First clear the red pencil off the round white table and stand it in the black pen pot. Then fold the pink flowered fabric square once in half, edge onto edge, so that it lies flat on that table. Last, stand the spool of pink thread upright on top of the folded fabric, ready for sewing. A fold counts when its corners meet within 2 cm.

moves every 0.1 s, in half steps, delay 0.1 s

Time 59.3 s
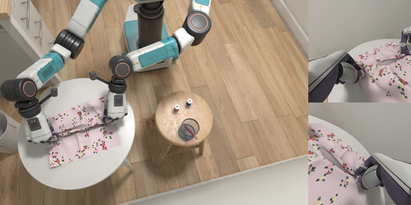C567 R414687293501600497530497405000t516544620i524556621m507555622r492529564l483531556e417672390 L461685311457589484471503596000t523450621i516442621m507466572r492472564l483469556e545643388

hold
hold
hold
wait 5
R500498500
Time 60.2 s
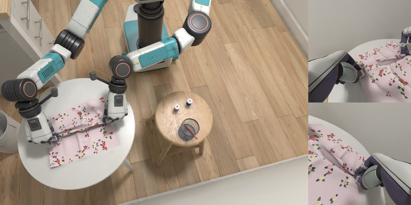C567 R414687293501600497530497405000t516544620i524556621m507555622r492529564l483531556e417672390 L462685311457589484471503596000t523450621i516442621m507466572r492472564l483469556e545643388

L500498500
R500500500
R502498501 L503500499
hold
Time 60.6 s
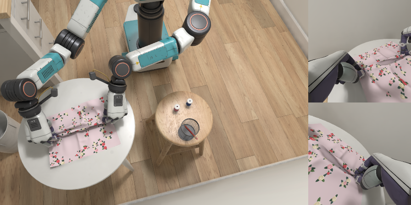C567 R414687293501600497530497405000t516544620i524556621m507555622r492529564l483531556e417672390 L461685311457589484471503596000t523450621i516442621m507466572r492472564l483469556e544643388

hold
hold
L499498502
R497498503
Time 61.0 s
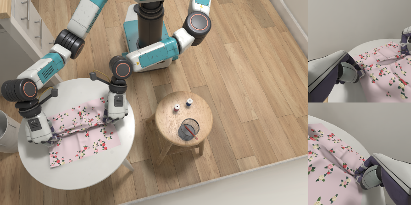C567 R415687293501600497530497405000t516544620i524556621m507555622r492529564l483531556e417672390 L462685311457589484471503596000t523450621i516442621m507466572r492472564l483469556e545643388

hold
L499498502
hold
hold
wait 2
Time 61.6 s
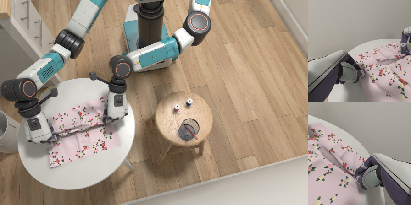C567 R414687293501600497530497405000t516544620i524556621m507555622r492529564l483531556e417672390 L462685311457589484471503596000t523450621i516442621m507466572r492472564l483469556e545643388

hold
hold
hold
R500498500 L500498500
